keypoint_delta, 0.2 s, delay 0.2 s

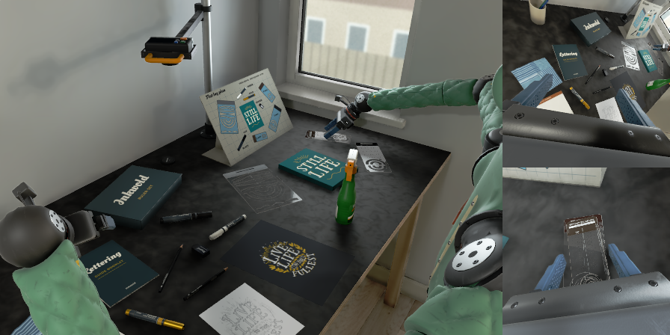R 347 860 1818, -68 73 11, 16 0 99, 74. L -315 538 672, -4 62 78, 92 -28 27, 110. Base. Camera 882, 1 50 87, 100 -1 0

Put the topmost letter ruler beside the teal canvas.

R501506500499500500500500500 L501498499 B500500500
